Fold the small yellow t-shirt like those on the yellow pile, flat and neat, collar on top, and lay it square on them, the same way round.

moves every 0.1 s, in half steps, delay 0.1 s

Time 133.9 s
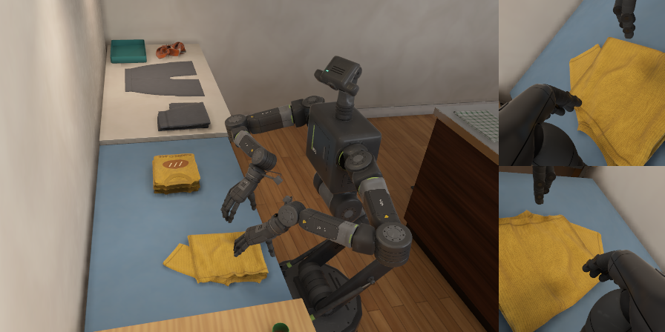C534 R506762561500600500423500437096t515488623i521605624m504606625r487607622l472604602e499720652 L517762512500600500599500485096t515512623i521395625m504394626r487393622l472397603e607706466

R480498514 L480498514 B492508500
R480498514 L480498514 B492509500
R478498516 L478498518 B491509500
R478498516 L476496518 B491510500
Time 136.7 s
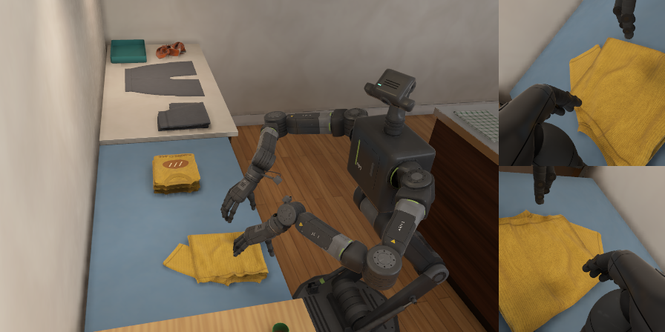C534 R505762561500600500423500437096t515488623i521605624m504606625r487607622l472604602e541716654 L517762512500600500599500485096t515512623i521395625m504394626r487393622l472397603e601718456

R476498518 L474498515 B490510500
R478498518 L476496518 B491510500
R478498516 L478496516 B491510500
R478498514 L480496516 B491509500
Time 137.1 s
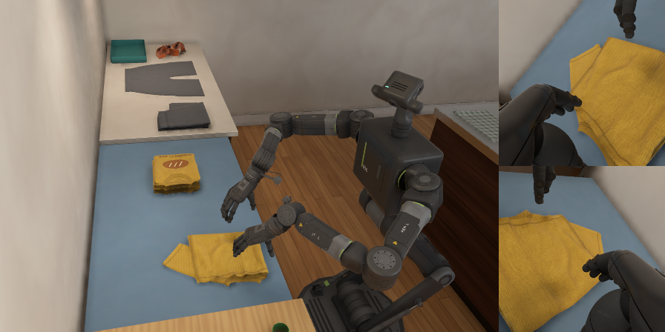C534 R505762561500600500423500437096t515488623i521605624m504606625r487607622l472604602e547715652 L517762512500600500599500485096t515512623i521395625m504394626r487393622l472397603e601718457

R481498512 L481498512 B491509500
R482496514 L482498514 B492508500
R482496514 L485498513 B493508500
R483498512 L485498511 B494507500
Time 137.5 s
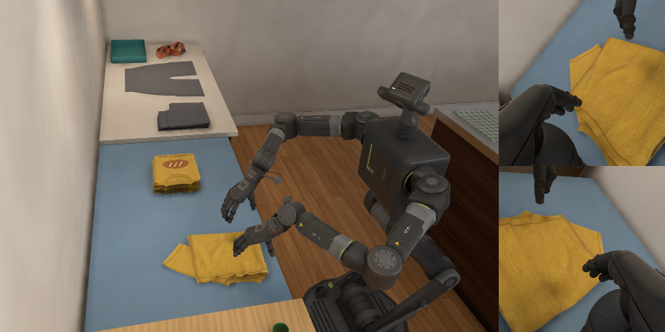C534 R505762560500600500423500437096t515488623i521605624m504606625r487607622l472604602e551715651 L517762512500600500599500485096t515512623i521395625m504394626r487393622l472397603e601719457

R487500511e500492502 L485498509 B494506500
R489498507 L487498509 B495505500
R491496509 L491498509 B495505500
R491498507 L493498509 B496505500
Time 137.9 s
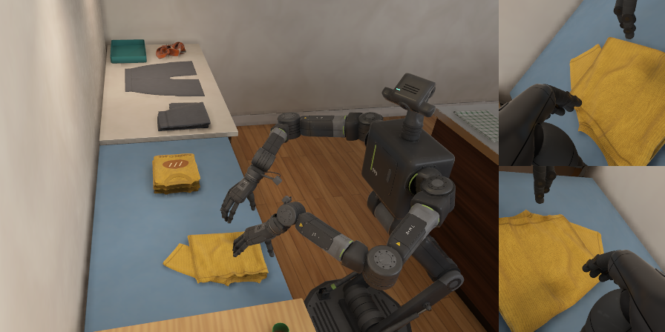C534 R505762560500600500423500437096t515488623i521605624m504606625r487607622l472604602e554714649 L517762512500600500599500485096t515512623i521395625m504394626r487393622l472397603e602719458

R493498505 L493496505 B496504500
R496498504 L493496505
R498498504 L496498504 B498502500
R498498504 L498498504
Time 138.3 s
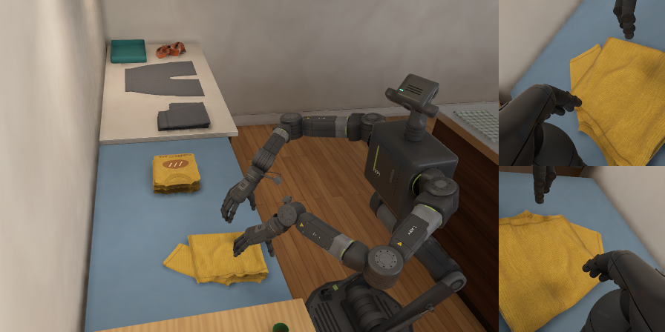C534 R505762560500600500423500437096t515488623i521605624m504606625r487607622l472604602e555714649 L517762512500600500599500485096t515512623i521395625m504394626r487393622l472397603e602719458

hold
R502496500
hold
hold
hold
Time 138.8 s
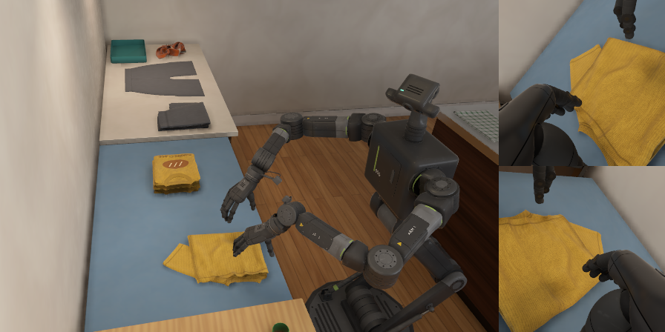C534 R505762560500600500423500437096t515488623i521605624m504606625r487607622l472604602e555714649 L517762512500600500599500485096t515512623i521395625m504394626r487393622l472397603e602719458

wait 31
R510502501500502502500 L510502503
R520508502498504502500 L518508504500498502500
R534518503498508502500 L530518505500496504500
R540524504498512504500 L536524506501494506500
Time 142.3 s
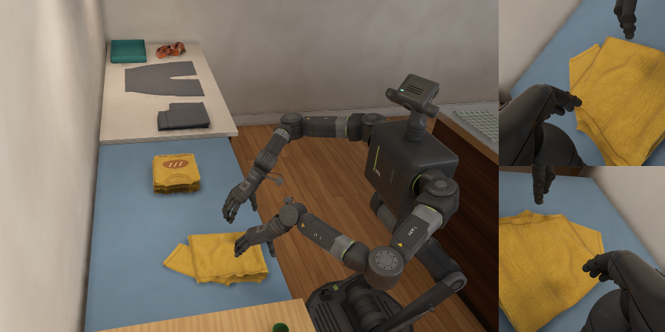C534 R508764561499600499421499439096t515488623i521605624m504606625r487607622l472604602e556715650 L520764512499600500599501487096t515512623i521395625m504394626r487393622l472397603e604720457

R542530504498512504500 L535530508
R540532504498510504500 L533534507502496504500
R534536503498508504500 L529536507500496504500
R530538503 L525538507
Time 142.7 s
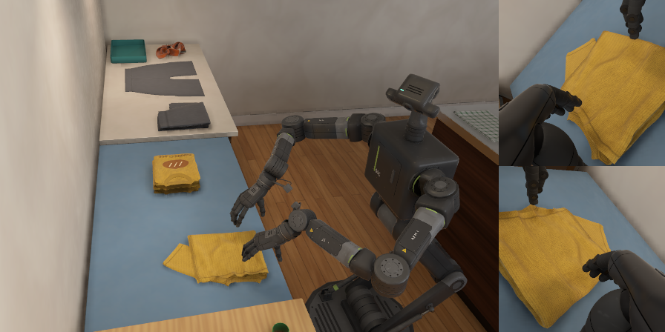C534 R516772561496600497416495445096t515488623i521605624m504606625r487607622l472604602e559720653 L526771514495600500599505490096t515512623i521395625m504394626r487393622l472397603e609725455

R522538504500504502500 L520538504
R518538504500502500500 L516540504
R514542503 L514542503
R512542501e506516501 L512542503
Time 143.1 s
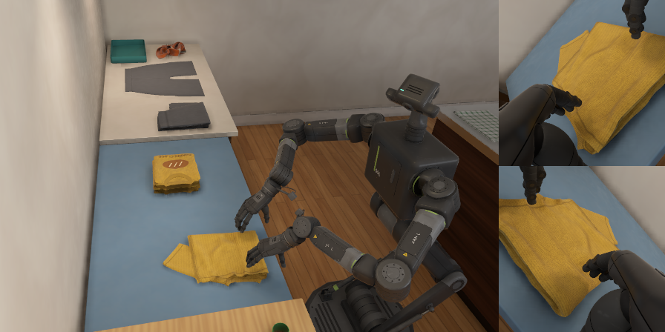C534 R519779562496600497416495446096t515488623i521605624m504606625r487607622l472604602e561725654 L529779514495600500599505490096t515512623i521395625m504394626r487393622l472397603e611729455

R508536503 L508534503
R504524500 L504526500
R502512500 L502512500e500500500
L502504500
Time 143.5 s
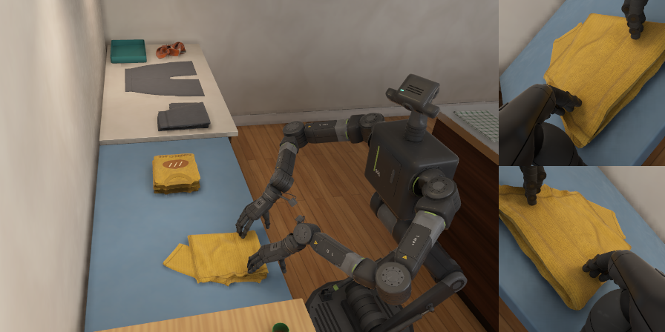C534 R520785562496600497416495446096t515488623i521605624m504606625r487607622l472604602e561727653 L530785515495600500599505490096t515512623i521395625m504394626r487393622l472397603e612732455

hold
R502498502
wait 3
R502498498 L502498498
hold
hold
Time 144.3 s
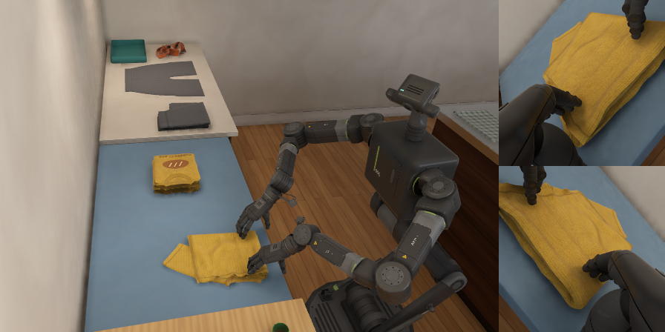C534 R520785562496600497416495446096t515488623i521605624m504606625r487607622l472604602e561727653 L530785514495600500599505490096t515512623i521395625m504394626r487393622l472397603e612731455

hold
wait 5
R500500500502500498500 L500500500500498498500
R500504500502500496500 L500504500500498496500
R500508498503500494500 L500506500499500494500
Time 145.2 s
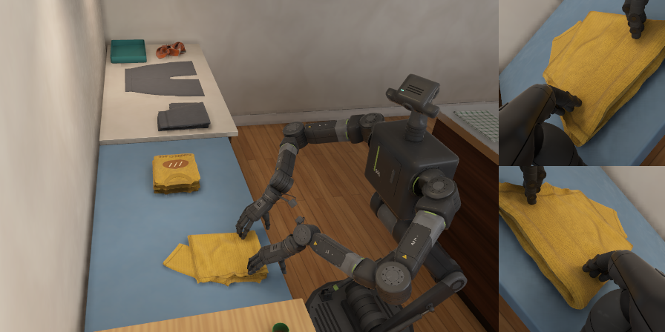C534 R520785562497600498416496446096t515488623i521605624m504606625r487607622l472604602e561727653 L530785514496600501600504491096t515512623i521395625m504394626r487393622l472397603e612731455

R500508498503500494500 L500506500499500494500
R502504500502500496500 L500504500
L502502500500500496500
R502502500502500498500 Lm500500499
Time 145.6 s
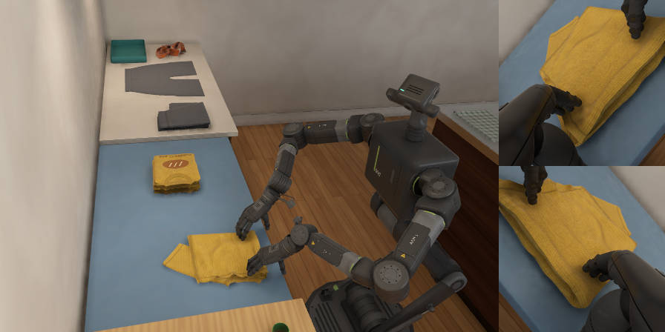C534 R520786562499600499416499446096t515488623i521606624m504607625r487607622l472604602e561727652 L530786514500600500600500491096t515512623i521395625m504394626r487393622l472397603e611731456

R502502500i501500500 Li500498499
hold
L502502500500500500500
Li500497499
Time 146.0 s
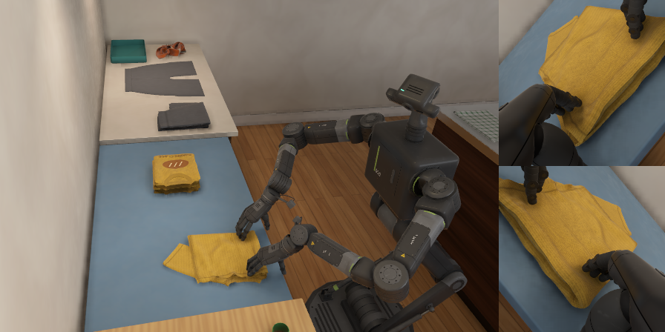C534 R520786562499600500416499446096t515488623i521606624m504606625r487607622l472604602e560727651 L530786514500600500600500490096t515512623i521396625m504394625r487393622l472397603e610731456

Ri500498500 Lm501500501
Ri500497501 Li500497499
Ri500496501 L502500500i500498499
Ri500494502
Ri500494502
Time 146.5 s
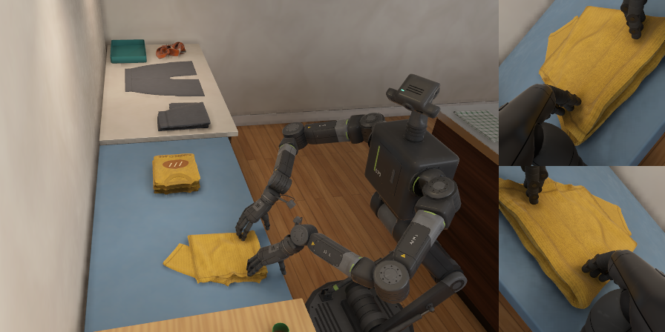C534 R520786562499600500416499446096t515488623i521603624m504606625r487607622l472604602e560727651 L530786514499600500600501490096t515512623i521394624m504393625r487393622l472397603e611731456

Ri500494502 Lm500501500
Ri500494501
Ri499494501
hold
Ri500496501
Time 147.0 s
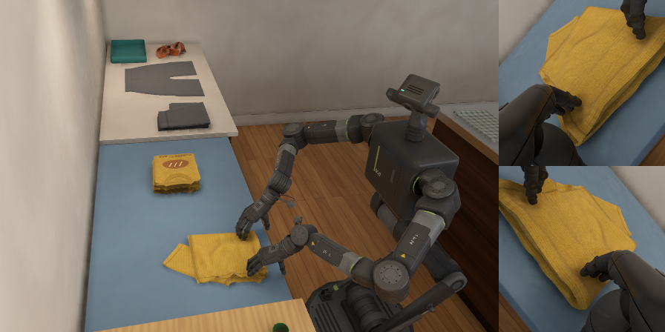C534 R520786561499600500416499446096t515488623i521596626m504606625r487607622l472604602e560727651 L530786514499600500600501490096t515512623i521395624m504394625r487393622l472397603e611731456

Ri500496501m501501500
Ri500496501
Ri500496501 Lm499500501
Rm500501500 Li500497499
hold
Li501497499
Lm500501500
Ri500497500
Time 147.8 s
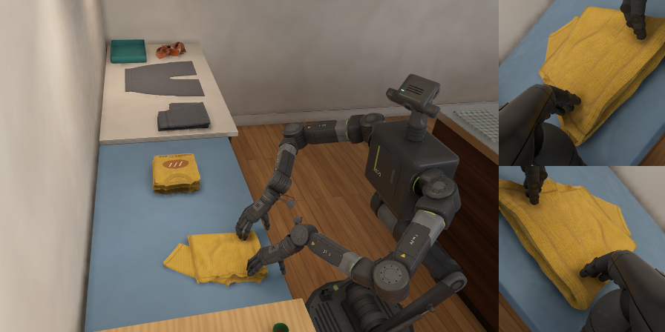C534 R520786561499600500416499446096t515488623i521596626m504606625r487607622l472604602e560727651 L530786514499600500600501490096t515512623i522392623m504394626r487393622l472397603e611731456

Ri500498500
Li500501500m500501500
Rm500502500
Ri500497501 Li500501500
R504504502 L504502500i500502501
R508504503 L508502501
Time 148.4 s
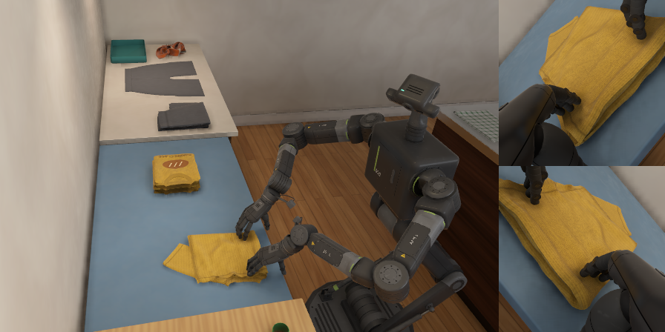C534 R520786562499600500416499446096t515488623i521596627m504607625r487607622l472604602e560727651 L530786514499600500600501490096t515512623i522392623m504394625r487393622l472397603e611731456

R510504505m500501500 L512502501
R514504505i500497500 L514500503i499502501m500501500
R516504506i500498500 L516500504i499503501
R519504506 L520502504
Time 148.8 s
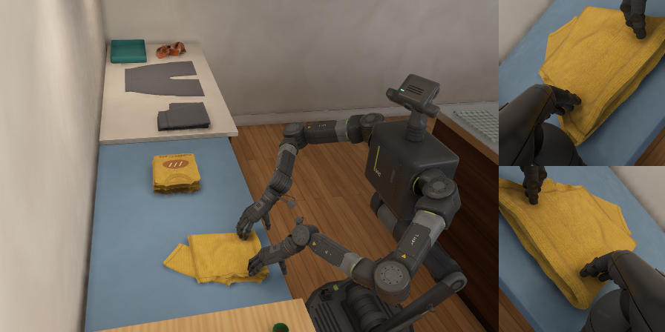C534 R521786562499600500416499446096t515488623i521596626m504608625r487607622l472604602e561727652 L531786515499600500600501490096t515512623i521393624m504393625r487393622l472397603e611731456

R521504506m500499500 L522502504
R523504506i500497501 L523502506
R523506506498500502500 L524504504500500502500
R523508508495500506500i500496501m500498500 L524506504501500508500
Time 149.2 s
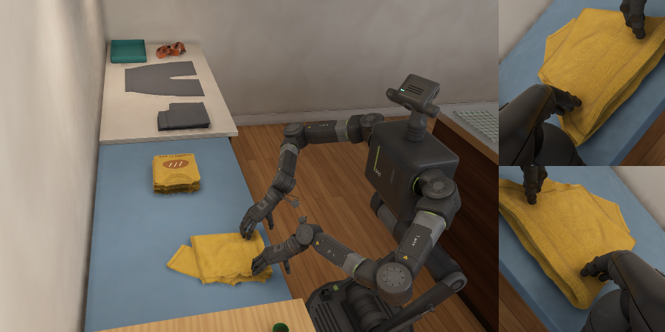C534 R525786563499600499416499446096t515488623i521597626m504608625r487607622l472604602e562728654 L535786516499600500600501491096t515512623i520395625m504394625r487393622l472397603e614732454

R523510508495500510500 L526508505501500512500i501500500
R523512508495500512500 L525510507501500512500
R523512506493500511500 L525510507501500512500i501499500m501501500
R523512508493500509500i500497500m500498501 L526510505501500514500
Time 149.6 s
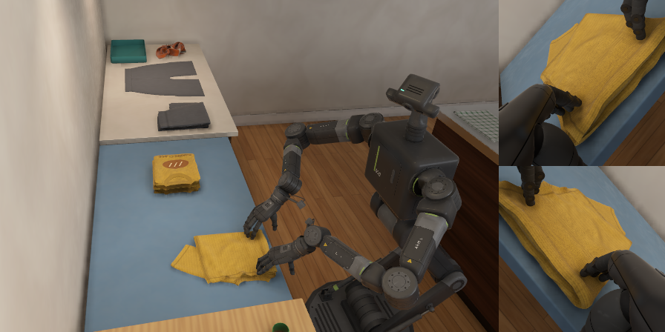C534 R528788564490599494416488447096t515488623i520597626m504607625r487607622l472604602e566731658 L539788517489599501599511491096t515512623i521395624m504394625r487393622l472397603e619735453

R525512507493500509500e516512518 L526510505501500514500
R525512507493500511500i501497501 L525508507503500514500
R523512508493500511500 L523508506503500512500
R523512508493500509500 L524510504501500514500m500501501e527512495
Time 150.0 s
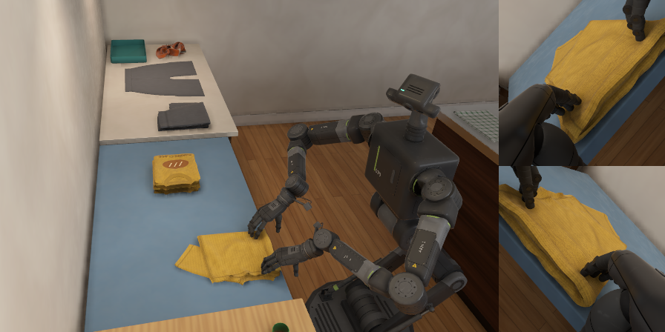C534 R532789564483598489417480447096t515488623i521598626m504606625r487607622l472604602e569734661 L543789517480598502598520491096t515512623i522393624m505393625r487393622l472397603e625739451

R521512506493500509500 L523508506501500514500i499502501
R521512506493500511500 L523508506501500514500
R521514506493500511500 L523510506503500512500i499503501
R523514506493500509500 L522510504503502514500
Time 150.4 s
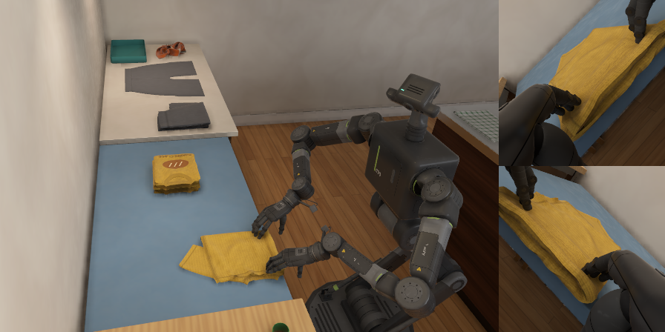C534 R535790565474595484419470449096t515488623i521599626m504606625r487607622l472604602e574738664 L546790518471596502595530491096t515512623i521394624m504393625r487393622l472397603e630742451

R521514506493500509500 L520508504501502514500m499502500
R519512506495500510500i500496501 L520508504501500512500
R518510506495500508500 L518508506501500510500i501501500
R516510504495498506500 L514506505501500508500
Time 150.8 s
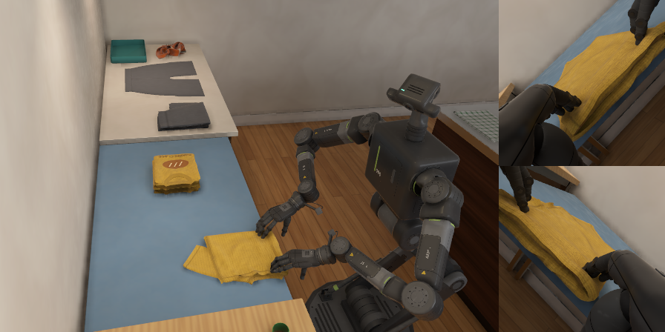C534 R538792566467592479422461451096t515488623i521600626m504606626r487607622l472604602e578742666 L550792519462592503592538491096t515512623i520395624m503394625r487393622l472397603e636745451

R512508503498498504500i500495501 L512506503501500506500i501500500
R508508503500500502500m500499500
R506506503500500500500i500495501 L506504501500500502500i501498499m501500500
hold
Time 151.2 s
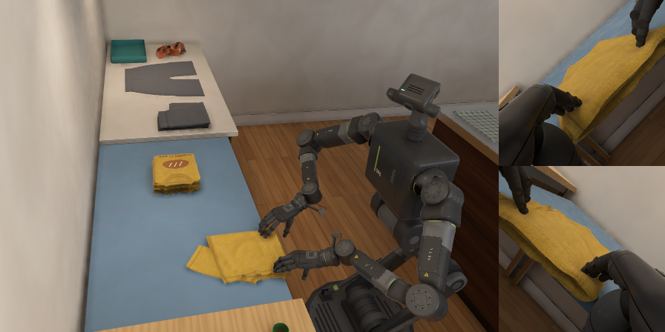C534 R540792566464590477424457451096t515488623i521601626m504606625r487607622l472604602e580743667 L551792520458591504590542492096t515512623i521396625m503394625r487393622l472397603e638746451

R502504500m500499500
Li500498499
Ri500494501
Li500497499
hold
Ri500493502 Lm500500501
hold
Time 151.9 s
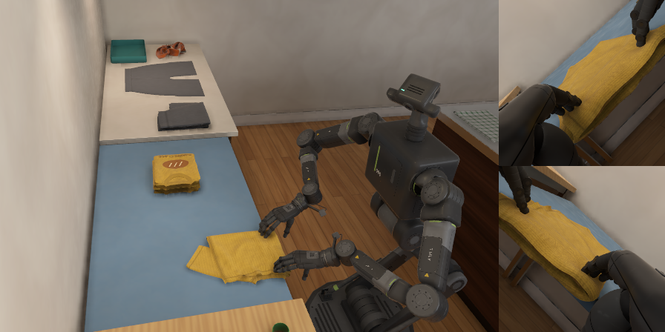C534 R540792566464590477424457451096t515488623i520600626m504606625r487607622l472604602e580743667 L552793520457590504590543492096t515512623i521393624m504393626r487393622l472397603e638746451

Ri500492502
Lm500501500
hold
Ri501493501m501500500
Lm500502500
Li501500500
hold
Ri500492502 Li501501500
Rm499500500
Li500500499
Li500498499
Li500497498
hold
Li500496498m500501500
Li500496498
Li500495498
hold
Li501495498
Li501496498
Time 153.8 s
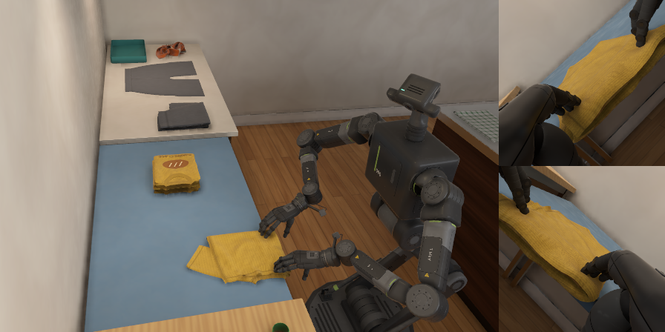C534 R540792566464590477424457451096t515488623i521599626m504607625r487607622l472604602e580743667 L552793520457590504590543492096t515512623i521393624m504393626r487393622l472397603e638746451

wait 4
Rm500501500 Lm501501501
hold
hold
hold
R500506500500502500500t500511502i500498501m500494500r500494500l500496502 L500500500502500502500t500495501i500505501m500506500r500506500l500505503
R500504500496502504500t500517502i500501500m500488500r500489500l500492504 L498500502503498506500t500489502i500512502m500511500r500512500l500509505
R500504500491504507500t500516501i500502499m500488500r500488500l500493504 L498500500505496511500t500488501i500513501m500511500r500511500l500510505
R500502500489506511500t500511500i500503499m500488500r500488500l500495503 L498500502505494515500t500488500i500511500m500512500r500511500l501510504
